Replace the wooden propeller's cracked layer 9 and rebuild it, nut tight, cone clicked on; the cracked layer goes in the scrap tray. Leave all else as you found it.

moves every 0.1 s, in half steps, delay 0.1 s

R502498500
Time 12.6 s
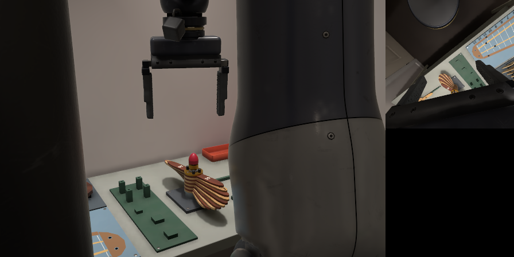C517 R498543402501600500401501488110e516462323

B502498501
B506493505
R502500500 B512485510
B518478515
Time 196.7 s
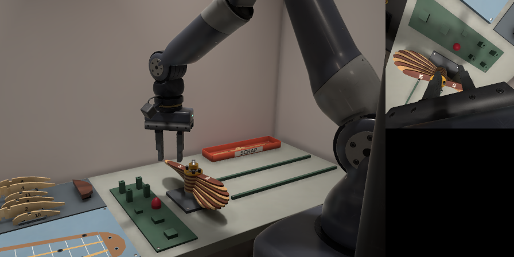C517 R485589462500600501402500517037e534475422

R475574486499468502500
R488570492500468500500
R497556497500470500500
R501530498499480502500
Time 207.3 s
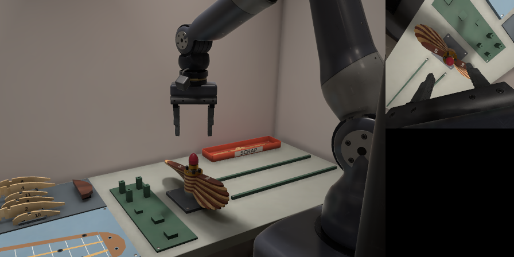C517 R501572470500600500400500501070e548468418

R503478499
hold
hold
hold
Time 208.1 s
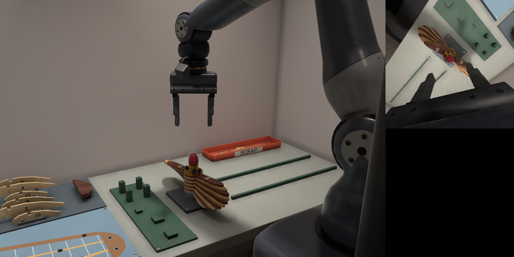C517 R501568470500600500400500501070e551466416

R502500501
hold
hold
hold
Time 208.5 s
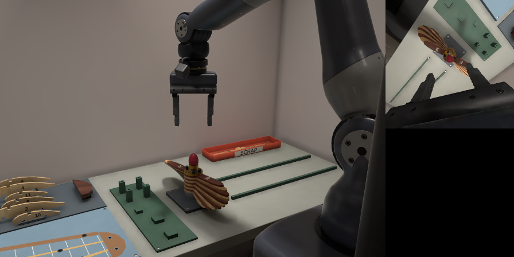C517 R501568470500600500400500501070e551466416

done
